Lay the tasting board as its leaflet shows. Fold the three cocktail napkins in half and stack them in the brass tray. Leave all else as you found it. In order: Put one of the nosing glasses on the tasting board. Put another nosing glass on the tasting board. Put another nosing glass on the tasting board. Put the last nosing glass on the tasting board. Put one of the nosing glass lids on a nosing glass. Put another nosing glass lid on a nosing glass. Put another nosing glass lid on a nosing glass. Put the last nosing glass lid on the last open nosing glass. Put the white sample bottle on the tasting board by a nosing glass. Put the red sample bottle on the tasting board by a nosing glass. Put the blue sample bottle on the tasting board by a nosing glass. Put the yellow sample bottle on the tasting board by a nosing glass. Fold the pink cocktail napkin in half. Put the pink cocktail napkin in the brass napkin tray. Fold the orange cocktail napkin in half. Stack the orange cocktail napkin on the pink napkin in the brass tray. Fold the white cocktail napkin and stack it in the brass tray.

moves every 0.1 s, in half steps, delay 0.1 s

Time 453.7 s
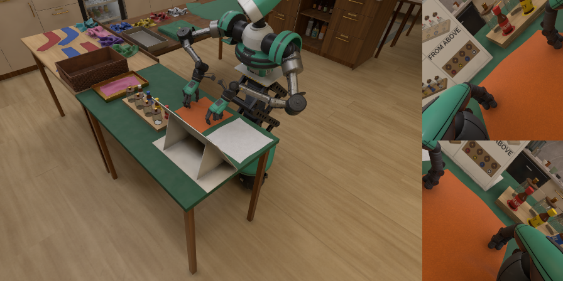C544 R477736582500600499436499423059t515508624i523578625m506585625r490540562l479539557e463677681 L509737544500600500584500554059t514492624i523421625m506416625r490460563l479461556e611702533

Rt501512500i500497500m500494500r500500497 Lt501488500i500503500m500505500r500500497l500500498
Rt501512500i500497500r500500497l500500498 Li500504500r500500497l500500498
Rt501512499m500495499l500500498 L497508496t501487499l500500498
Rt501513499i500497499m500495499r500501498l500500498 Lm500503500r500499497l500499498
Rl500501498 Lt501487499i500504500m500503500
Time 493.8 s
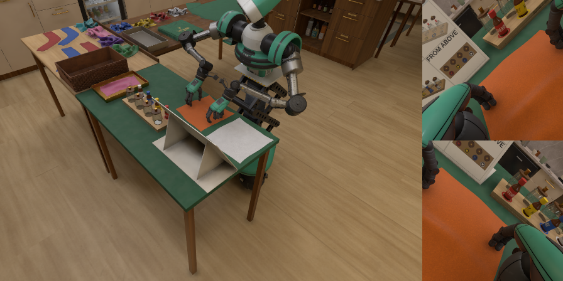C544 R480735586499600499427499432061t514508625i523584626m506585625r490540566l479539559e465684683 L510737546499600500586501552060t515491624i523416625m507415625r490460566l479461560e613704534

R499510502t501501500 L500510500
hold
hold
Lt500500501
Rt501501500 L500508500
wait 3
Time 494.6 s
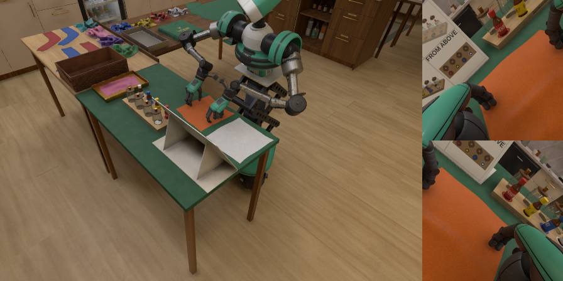C544 R480735586499600499427499432061t515508624i523584626m506584625r490540566l479539559e465684683 L510737547499600500586500551060t514491624i523416625m506415625r490460566l479461560e612704534

Rm500499501 Lt501501500
Rt501502500
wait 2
L500508500500500500500
L501508498502500496500t502501500
Rt502503500
hold
L500508500t499500500
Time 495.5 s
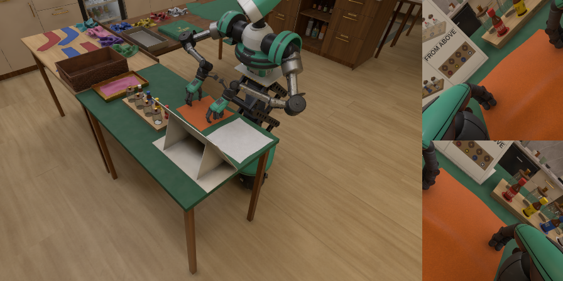C544 R480735586499600499427499432061t515508624i523584626m506584625r490540566l479539559e465684683 L510737547500600501586499551061t516491624i524416625m507415625r490460566l479461560e612704534

L500510500
Lm499500501
hold
Li500500501
Lm500500502
Rt501504500 Lt500499500
R500508500t500507500i500496500m500495500 Lt500495500i500504500m500505501
Rt500506500 L501510498m500505500
Ri500495500 Lt500495500m500505500
R500510500t500501500i500495500m500499500 Lt500495500i500505500m500502500
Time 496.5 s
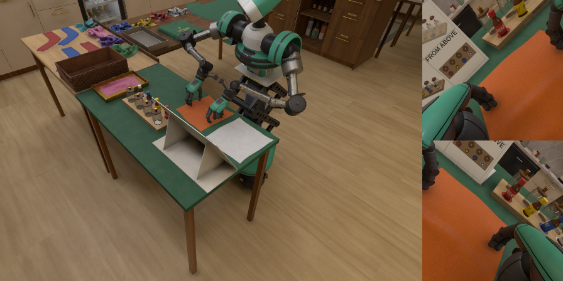C544 R480735586499600499427499432058t515509624i523581626m506584626r490540566l479539559e465684683 L509737547499600500586500551056t515489624i523419626m506417625r490460566l479461560e612704534

Ri500495500 L503508499m500501500
R500508500i500495500 Li500505500
Ri500495500 Lt500496500i500505500
Ri500494500 Lt500496500m500501500
R501508503 Lt500496500i500506499
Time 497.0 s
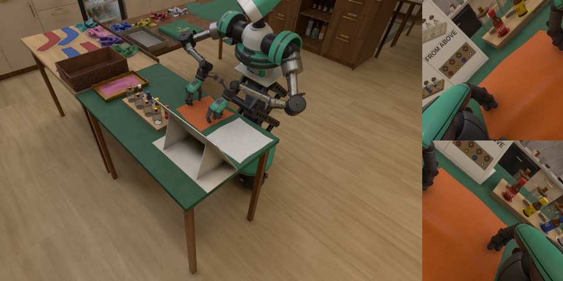C544 R480735586499600499427499432056t514508624i523576626m506583625r490540566l479539559e465684683 L509737546500600501586500551050t515485625i524421626m506417625r490460566l479461560e612704534

Ri500493499 L504510502t500496500
Rt501506500i500496499m500498499 Lt500496500i500502499
Rt501510500i500494499m500496499r500501498l500501498 Lt500496500i500498500m500501500
R500510500t501513499i500497499m500493499r501500497l501500497 Lt500496500m500500501
Ri500496500l501500497 L501508498t500495500
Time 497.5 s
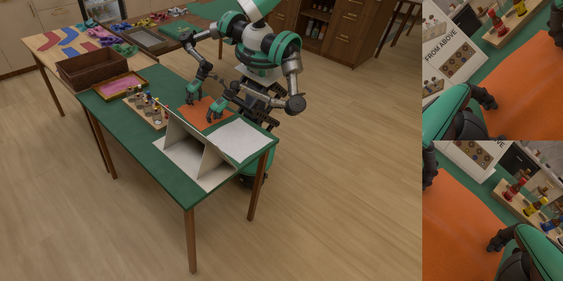C544 R481735587500600499427499432049t514511624i524570625m506580624r490540564l479540558e465684683 L510737547500600501586500551047t515482625i524423625m506415625r490460566l479461560e612704534

R498508499t501512500m500496500r500500497l501501498
Rt501512500i500497500m500497500r500500497l501500498 Lt500495500
Rt501511499i499496499m500496500l500500498 Lt500495500
Rt501512499i499496499m500496500r500500497l500500498
Ri500496500l500500498 Lt500494499
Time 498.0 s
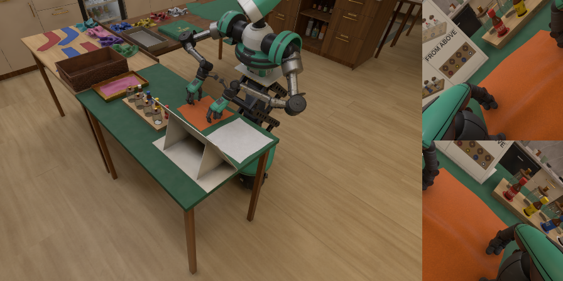C544 R481735587500600500427500432038t514516624i523565624m506574624r491540560l479540554e465684683 L510737547500600501586500551044t515478625i524423625m506415626r490460566l479461560e612704534

Rt501512499i500497500m500498500r500501497l500501498 Lt500494499
R495506497m500498500l500501498
Rt502513499i500498500m500498500
R495508497t501513499i500498500m500497500r499501499l500501499 L500510500t500497500
Ri500497500l500501499
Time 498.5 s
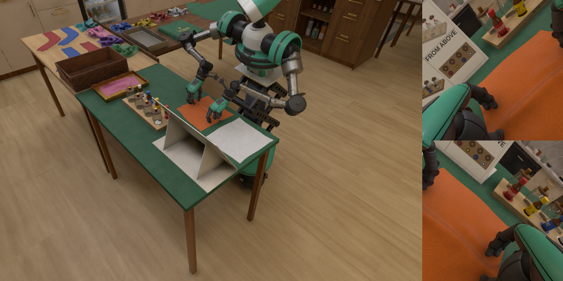C544 R481735587500600500427500432031t514520624i523561624m506570624r490541557l479541552e465684683 L510737547500600500586500551038t515473624i524423625m506415625r490460566l479461560e612704534

Rt501512498i500497500m500497500r499501499
Rt502513498i500497500m500497500r500501499 Lt500497500
Ri500497500 Lt500497500
Rt502512498m500498500r500502499 Lt500496500
Rt501512498i500498499m500498499 L499510497
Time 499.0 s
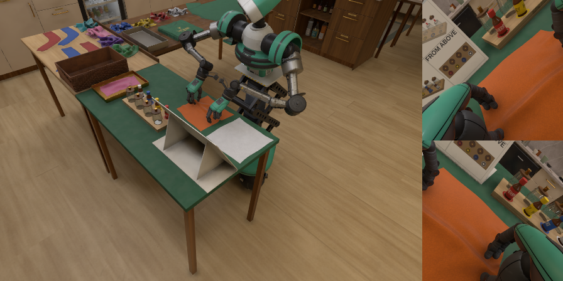C544 R481735587500600500427500432022t515524624i523557624m506566624r490542556l478542551e465684683 L510737547500600501586500551037t515471625i524423625m506415626r490460566l479461560e612704534

Rt501511498i500498499m500497499 Lt500495500
L499508497
Rt501509498i500499500 Lt500498499i500501500m500501500
R498502499500500500500t500498501i501503502m500501502r500497510l501497509 L498502499500500500500t501493498i500504500m500504499r500500499l500500499
Ri501500502m500499502 Lt501488497i500506500m500507499r500500497l500500497
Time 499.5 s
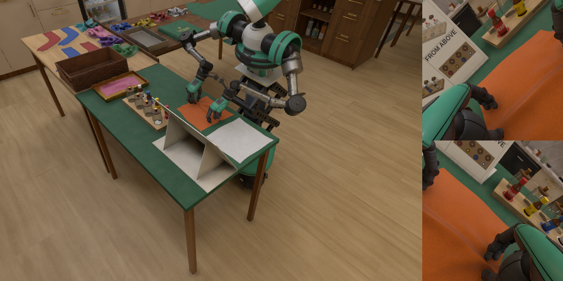C544 R481736587500600500427500432016t515529623i523555624m506564624r490542557l479541552e465685683 L510737547500600501586499551034t515469625i524424625m506415625r490460566l479461560e612704534

Ri500499501m500498501 Lt501489497
R500502500i500496500m500496500r500500503 Lr500500497
Ri500495500m500495500 L500500500t500496498i499503499m500504499r500500497l501499498
Lt500498499l501499498
Ri500495499m500495500 Li500503499m500502500r500500497l501499498
